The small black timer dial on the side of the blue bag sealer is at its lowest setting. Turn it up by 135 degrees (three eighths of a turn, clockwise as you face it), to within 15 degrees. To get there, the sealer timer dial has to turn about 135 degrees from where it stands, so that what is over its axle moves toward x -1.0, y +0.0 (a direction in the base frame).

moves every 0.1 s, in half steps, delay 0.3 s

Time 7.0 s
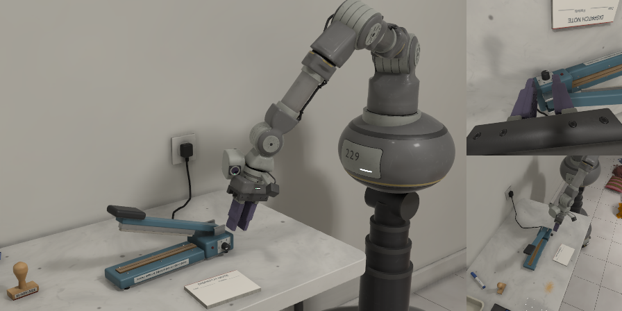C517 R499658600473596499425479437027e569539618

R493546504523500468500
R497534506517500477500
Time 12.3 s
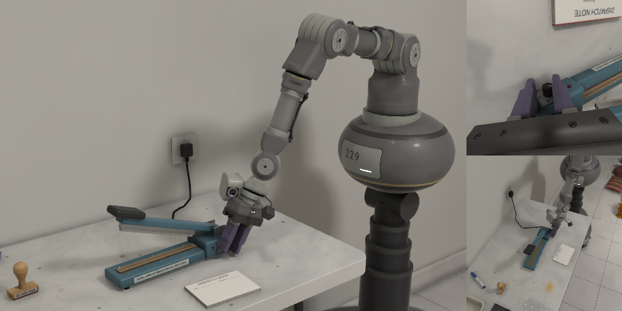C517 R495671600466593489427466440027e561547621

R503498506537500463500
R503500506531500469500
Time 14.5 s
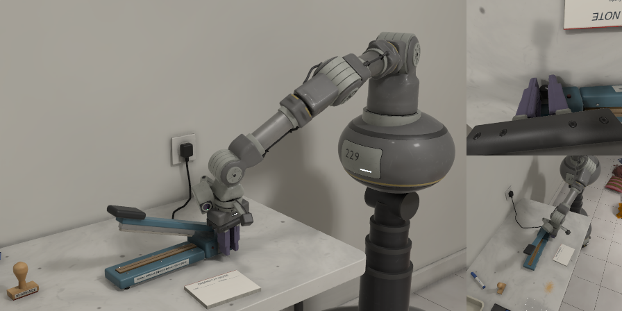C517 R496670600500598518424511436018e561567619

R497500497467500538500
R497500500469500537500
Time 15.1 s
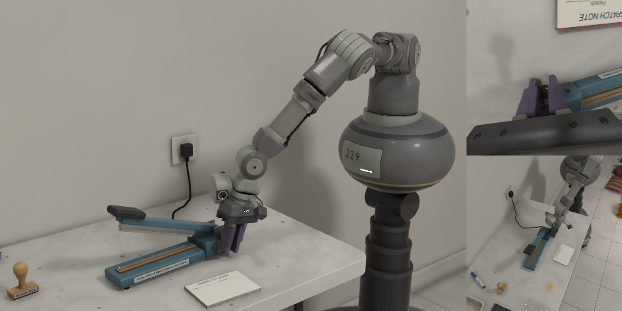C517 R495670599470595493427472438018e562548620

R499498501469502531500
R497498500468500533500
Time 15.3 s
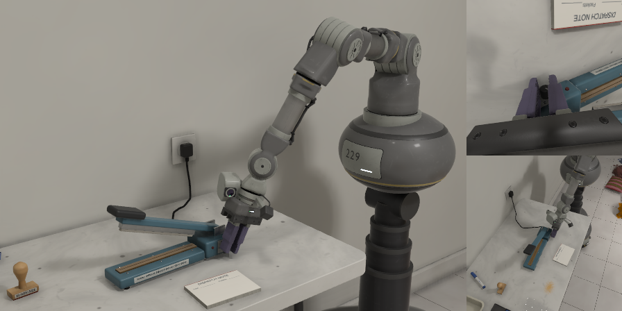C517 R495670599457589483432456442018e550542631

R497498500466500534500
R497498500469502531500
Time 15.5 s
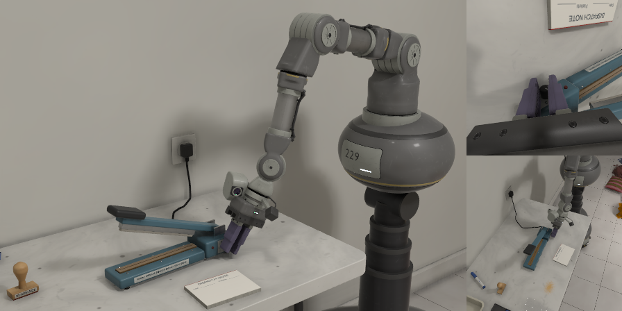C517 R495670599448582476437445445018e541544642

R499498501473502527500
R499498501482502519500
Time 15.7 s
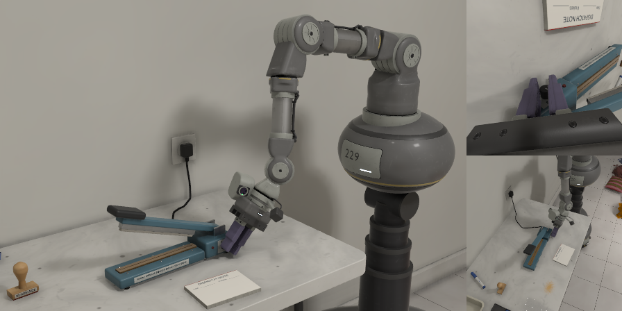C517 R495670599442576470442436450018e536548649

hold
hold
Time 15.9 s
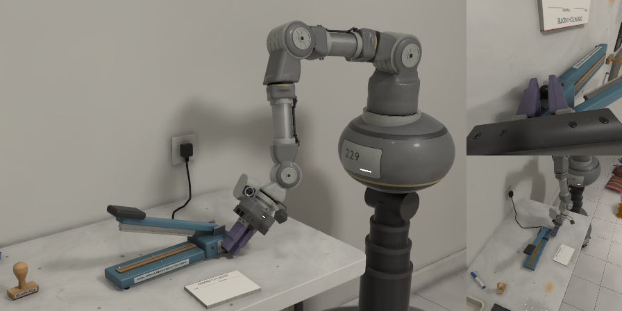C517 R495670599435567464448427456018e533553652

hold
hold
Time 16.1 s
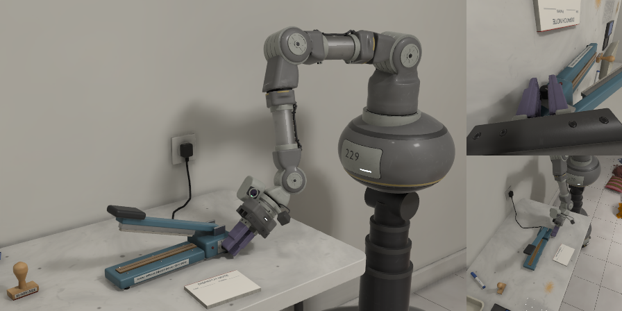C517 R495670599431561461453421460018e533555652

R500498503500500500515
R500498503500500500510
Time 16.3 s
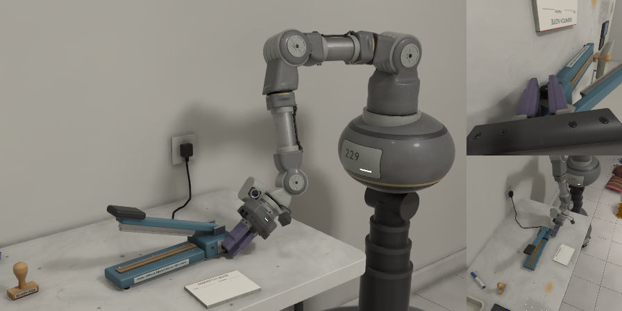C517 R495670599431561461453421460017e533555652

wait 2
R500502500501500499500
R500502500505500493500
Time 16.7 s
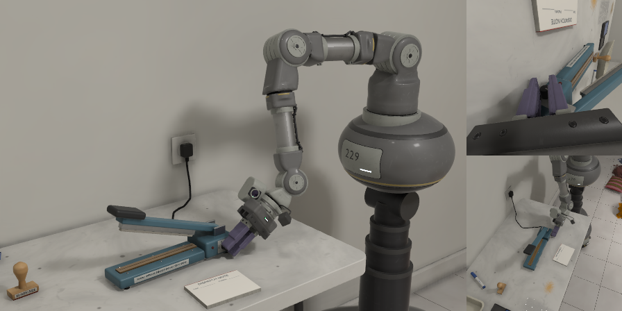C517 R494669599431561461453421460030e533555652

R500502500512500486500
R500500503519502477500
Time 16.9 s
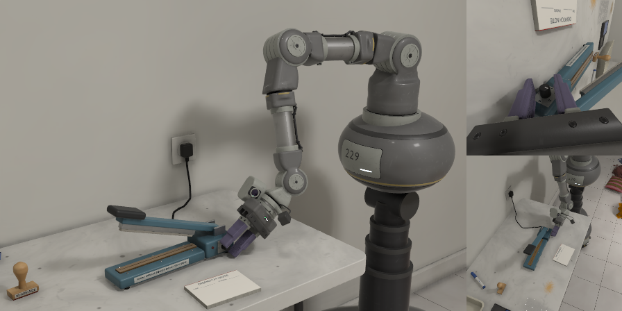C517 R494669599431561461453421460031e533555652

R501500501528500469500
R503502503531500463500
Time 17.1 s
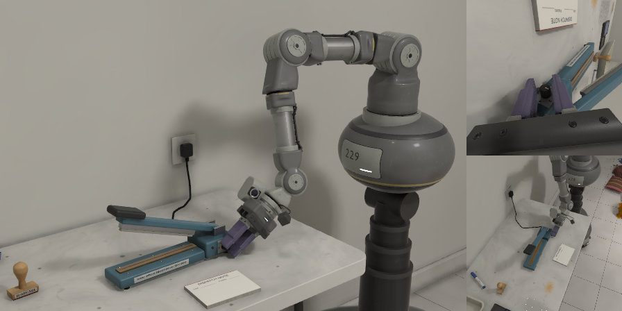C517 R494670599432563461451423459027e533553652

R504500502533500462500
R504500502531500463500
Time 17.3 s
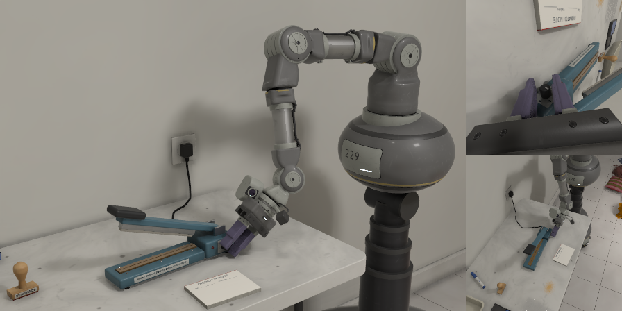C517 R494670599436569466446428455027e534550650

R504500502530502464500
R504500499525502468500e646512346
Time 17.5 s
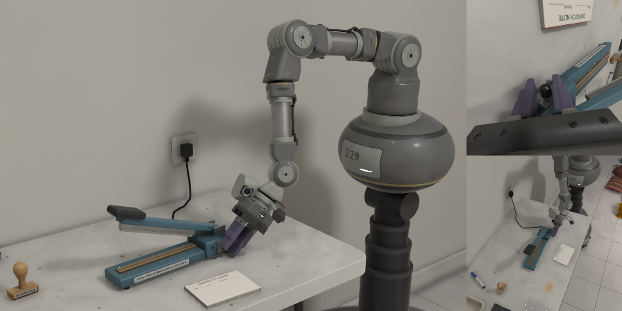C517 R494670600444578472440439449027e538546646

R502492493522500471500
R502488493521500475500
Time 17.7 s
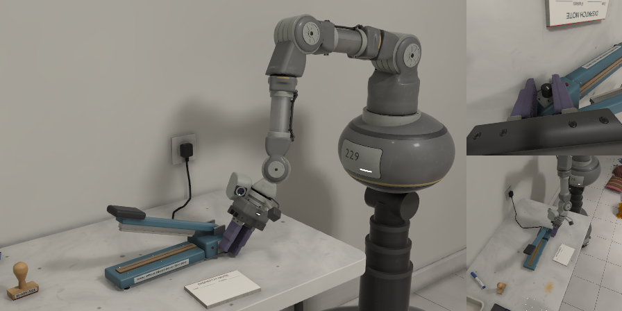C517 R495671601453586480434451444028e545543638

R500486494522500477500
R500492500521502481500
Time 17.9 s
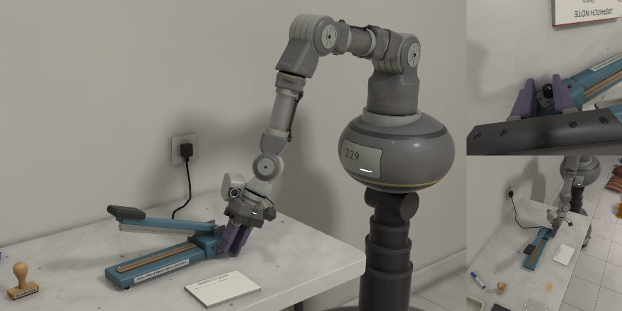C517 R495672600464592487428464440028e557545625

R500498503515500486500
hold
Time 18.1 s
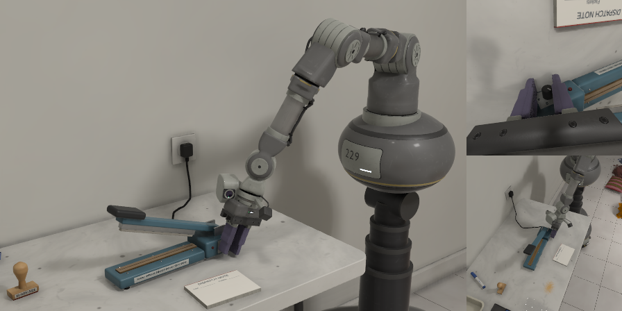C517 R495671600469595491427470439027e565550618

R500500503
hold
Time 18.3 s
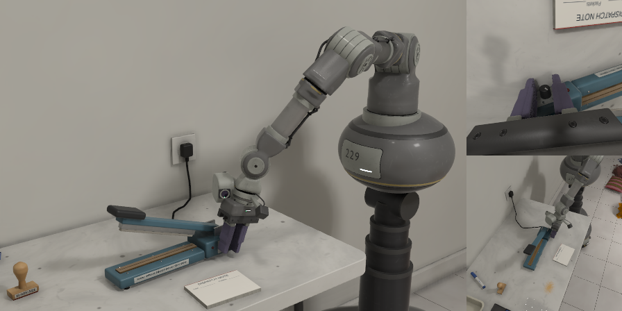C517 R495670599475597496425478438027e568554616

hold
R501498501504500496508
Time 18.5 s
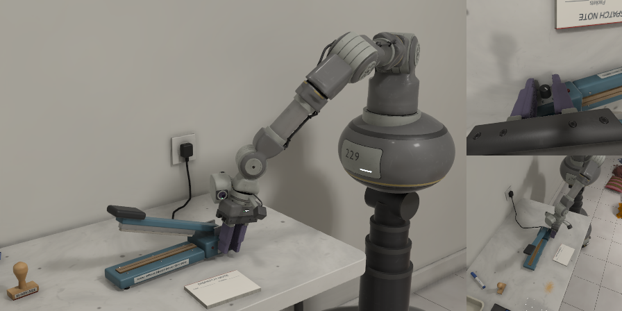C517 R495670600476597498425480437027e568554615

R503498500509500489500
R503498500516500482500
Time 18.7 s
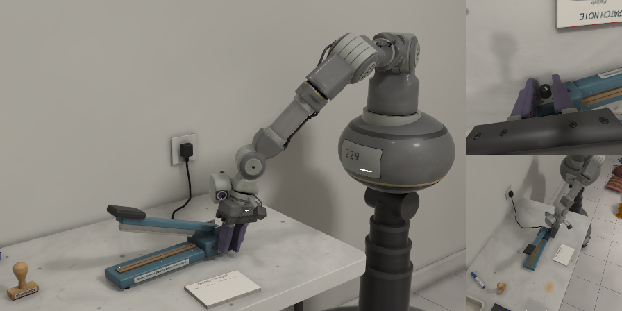C517 R495670600477597498425481437027e568554615

R501498501519500477500
R501498501524500473500
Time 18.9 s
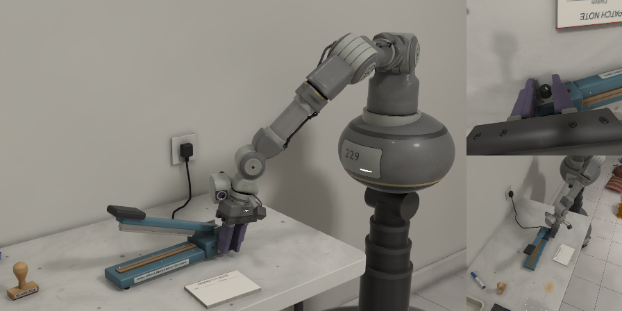C517 R495670600479598500424483437031e568555615

R500498503524500473500
R500500503521500475500
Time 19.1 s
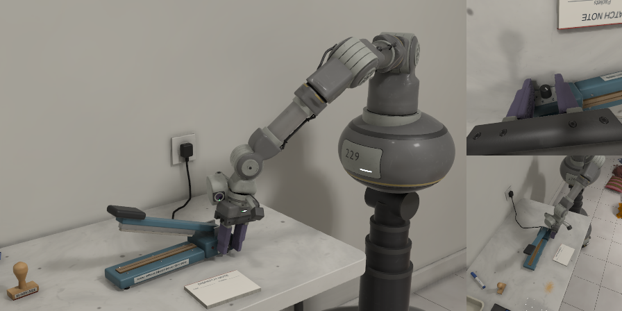C517 R495670600485599505424491436035e568559615

R500500503518500481500
hold
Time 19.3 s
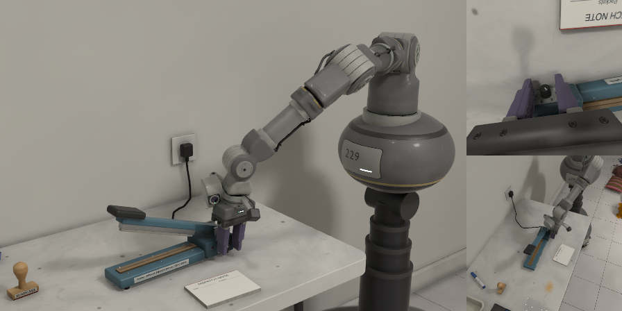C517 R495670600493599512423502436035e565564617

R501500501
hold
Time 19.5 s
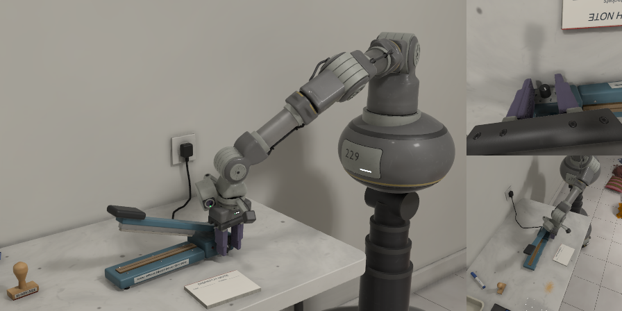C517 R495670600499599517424510436035e562568619

hold
hold
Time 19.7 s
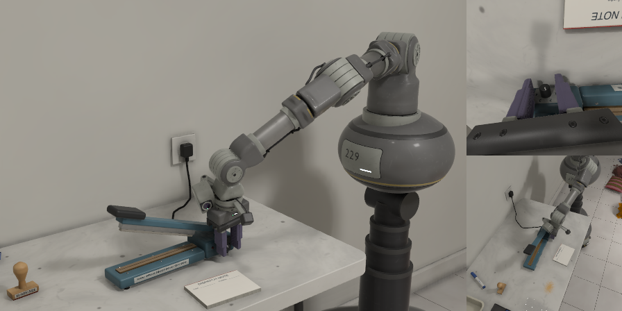C517 R495670600501598519424513436035e561570620

R500498500500500500465
hold
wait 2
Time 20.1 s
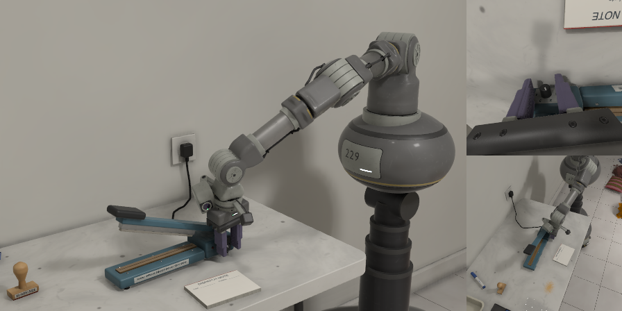C517 R496670600501598520424514436035e561570620

hold
hold
hold
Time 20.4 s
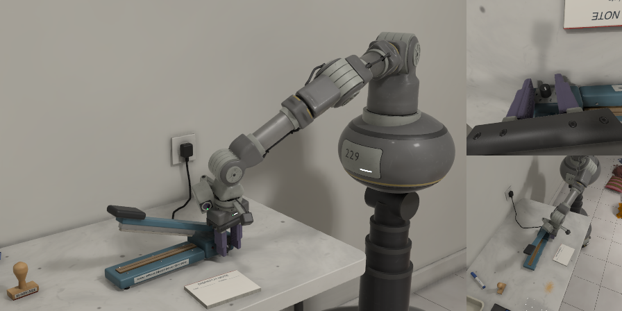C517 R496670600501598520424514436018e561570620

hold
R500500500497500503500
R500500500491500508500
R499500499485500516500
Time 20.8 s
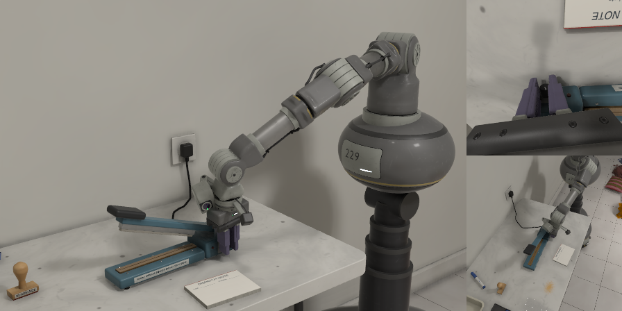C517 R496670600501598520424514436018e561570620

R499500499478500526500
R499500499473500533500e542434475
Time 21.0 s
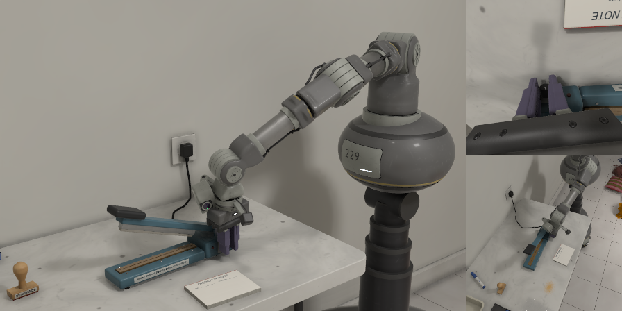C517 R496670600498599517424510436018e562569619

R499500499470500536500
R499500499469502537500
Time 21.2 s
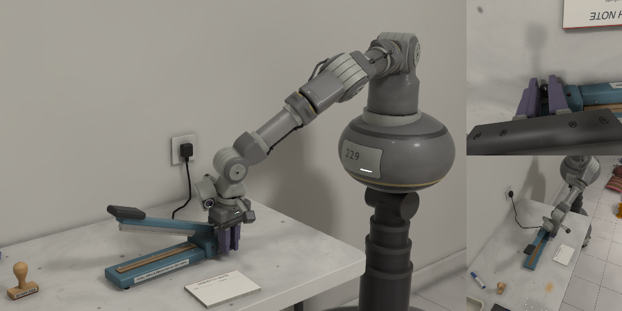C517 R495670600493599512423503436018e565564617

R499500499469502537500
R500504503472502534500
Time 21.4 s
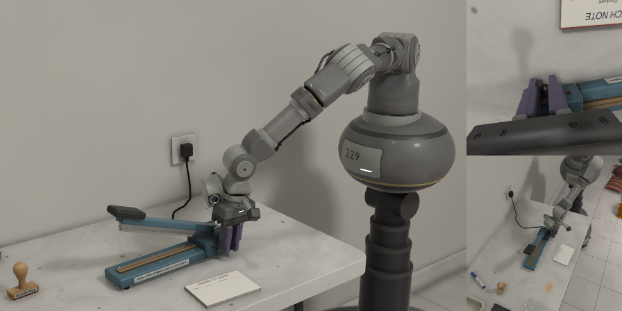C517 R495670600482598503424488436018e568558615

R503506506479502527500e368428619
R501502504481502523500e348458648
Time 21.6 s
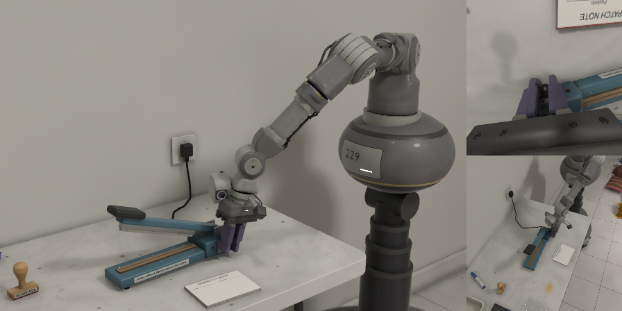C517 R495670600471596493426473438018e567551617

R501500504479500522500
R501498501472500526500
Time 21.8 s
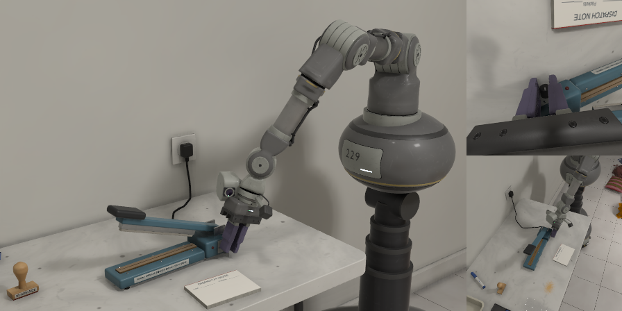C517 R495670600461591487430461440018e557544625

R500498500468500530500
R500498500466502531500
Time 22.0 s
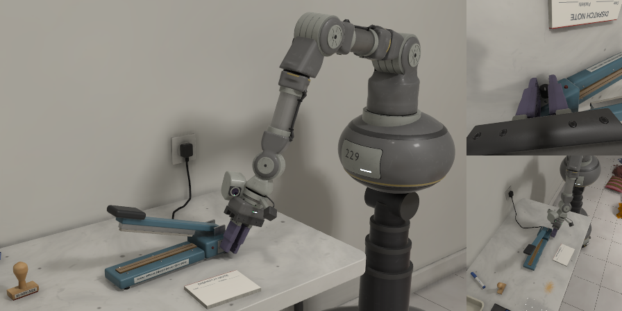C517 R495670599452586481434450443018e545542638

R499498501468502533500
R499498501467502535500
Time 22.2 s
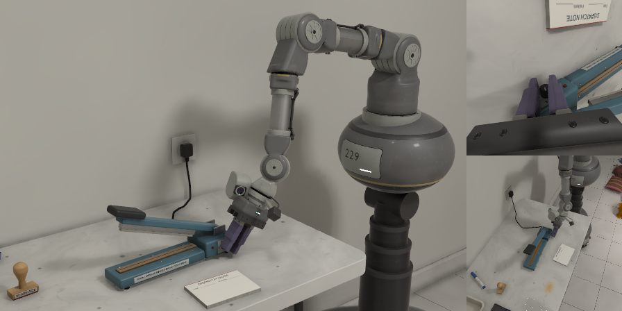C517 R495670599446580475438442446018e537545647

R499496501470502533500
R499496501475502526500
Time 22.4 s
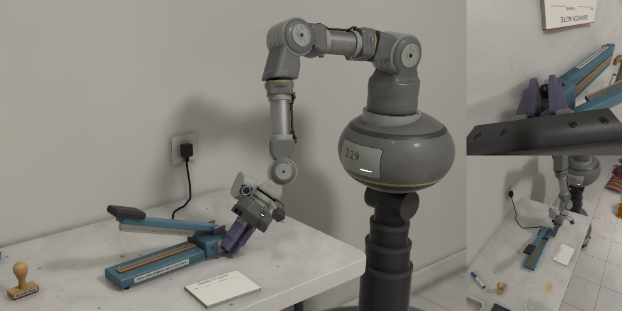C517 R495670599439572467445431453018e533550653

R499498501484500518500
R500498503490500509500
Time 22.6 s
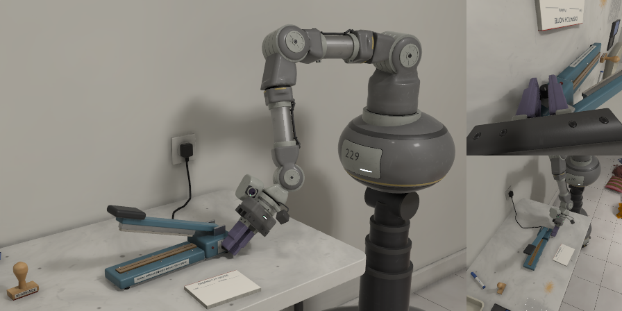C517 R495669599432562461453422459018e531555655

hold
hold
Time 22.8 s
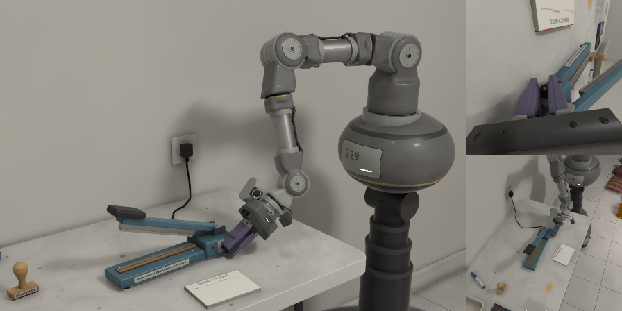C517 R495669599428555458457417464018e531559656

hold
hold
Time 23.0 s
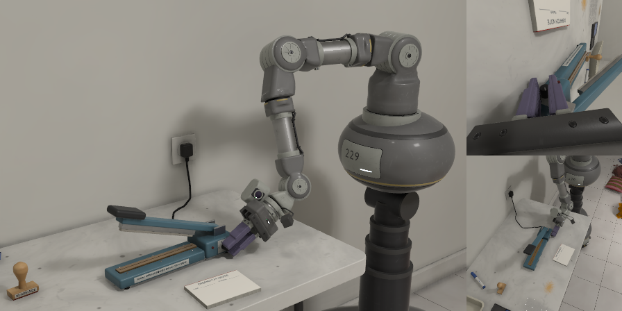C517 R495669599427553457459416465018e530560656

R500498503500502500515
R500498503500502500510
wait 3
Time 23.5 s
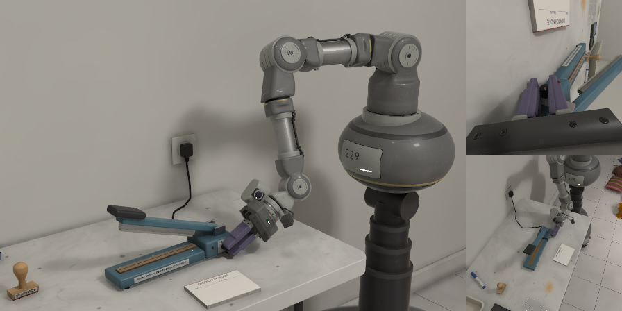C517 R495669599427553457459416465018e530560656

hold
hold
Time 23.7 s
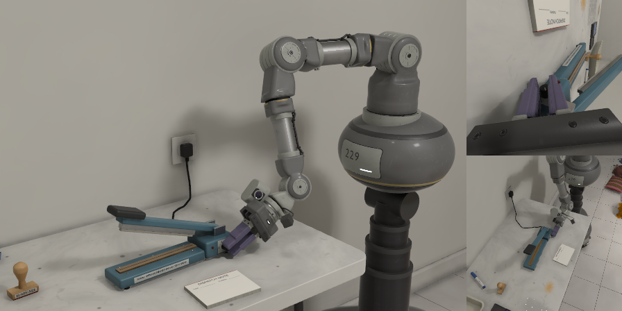C517 R495669599427553457459416466026e530560656

hold
R506496503
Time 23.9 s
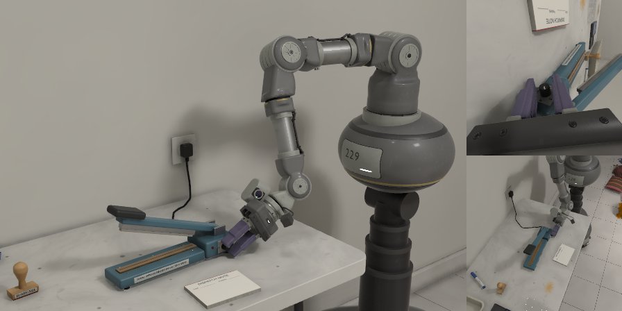C517 R495669599427553457459416466028e530560656

R517488509
R532474520
R548462529503500497500
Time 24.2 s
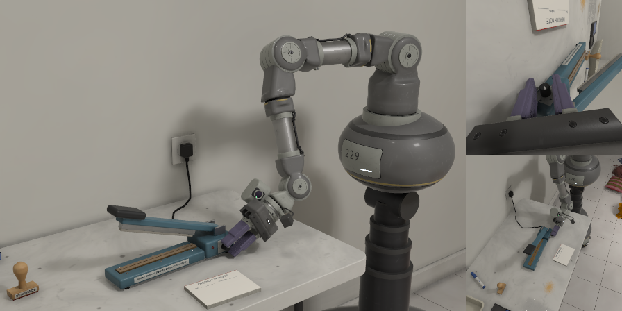C517 R495669599427553457458416466028e530560656

R551454529510500491540
R540450517520504484540
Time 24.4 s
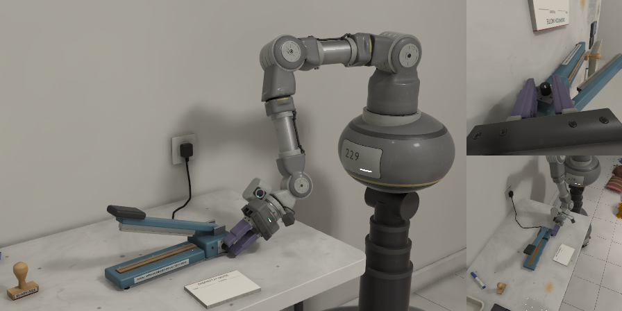C517 R498667601427553457458416466028e530558657

R527450505528506477540
R519452496532506473540
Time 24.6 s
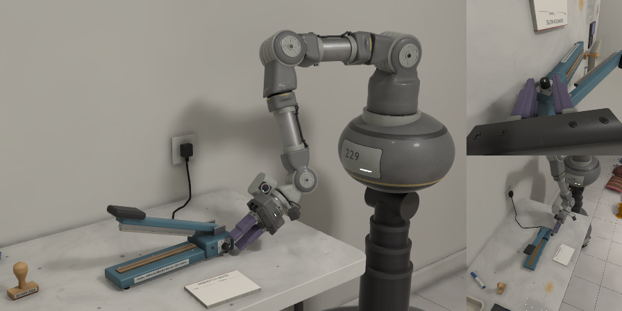C517 R501664603428555458457417464028e530553657

R519450494534506472540
R519450494534506472527
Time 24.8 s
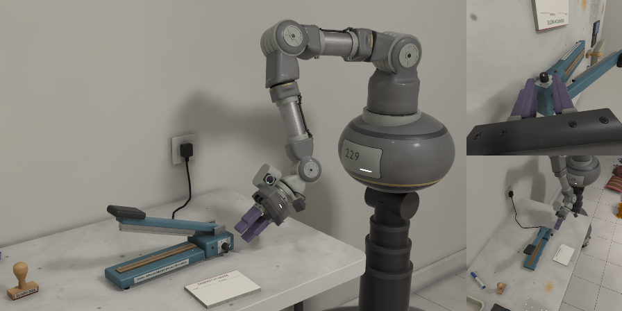C517 R504659604431564465450424458060e532546656

R519448494534506469500
R519448494534506469500e567414460
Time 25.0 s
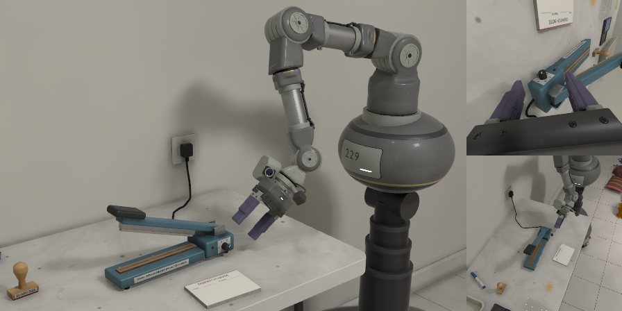C517 R505656604435570471446430453088e535537654

R516454491525506474500e559432467
R513468491515504484500
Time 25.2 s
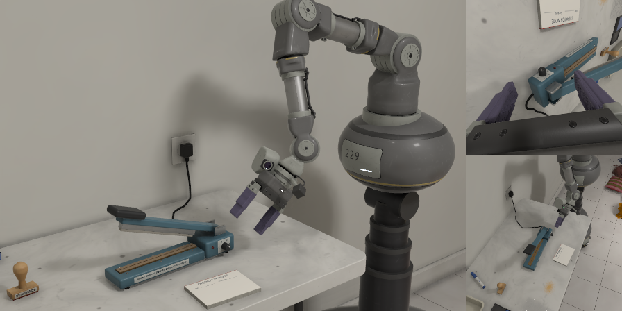C517 R507652604441578479440440448094e540530651

hold
hold
